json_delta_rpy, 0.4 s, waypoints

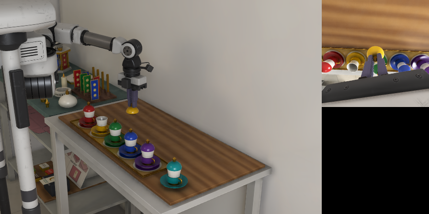R 621 20 912, 0 0 -100, 26 -97 0, 11. Base. Camera -272 -1380 1555, 55 75 -37, 81 -59 1

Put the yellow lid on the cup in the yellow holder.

{"arm": {"position": {"x": -67.9, "y": 73.5, "z": -9.6}, "rotation": {"roll": -0.1, "pitch": 0.3, "yaw": -0.4}, "grip": 0.07}, "base": {"forward": 0.5, "left": -0.4, "turn_left": 0.0}}
